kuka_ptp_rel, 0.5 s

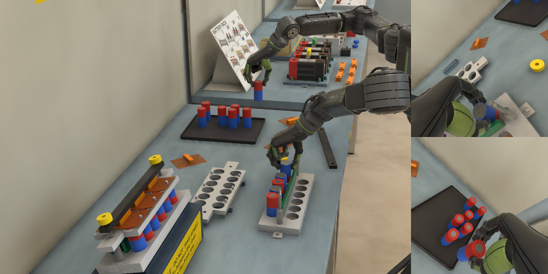R joints 82 98 -80 108 71 -60 34, 415 -529 159, 0 0 -100, 94 -33 0, 24, tips 15 26 124, 24 65 126, 6 65 125, -10 43 56, -22 42 51. L joints 101 17 -117 107 53 -49 78, 465 -41 73, 1 0 -100, -85 53 0, 25, tips 15 -26 124, 24 -66 125, 7 -66 126, -10 -43 56, -22 -41 51. Torso joints 433. Base. Camera 922 1377 822, -15 -90 -40, -98 18 -4

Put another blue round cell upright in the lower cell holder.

R: GRIP(8.8)
R: SET_index({index_x 0.0, index_y -1.0, index_z 0.0})
R: SET_middle({middle_x 0.3, middle_y -0.9, middle_z -0.1})
L: PTP_REL {A1 -0.01, A2 -0.01, A3 -0.01, A4 -0.05, A5 0.03, A6 0.03, A7 -0.04}
L: GRIP(38.2)
L: SET_thumb({thumb_x 0.6, thumb_y 6.5, thumb_z 0.3})
L: SET_index({index_x 0.0, index_y -8.9, index_z 0.2})
L: SET_middle({middle_x 0.1, middle_y -8.2, middle_z -0.6})
L: SET_ring({ring_x 0.2, ring_y 2.5, ring_z 6.4})
L: SET_little({little_x -0.7, little_y 0.3, little_z 3.6})
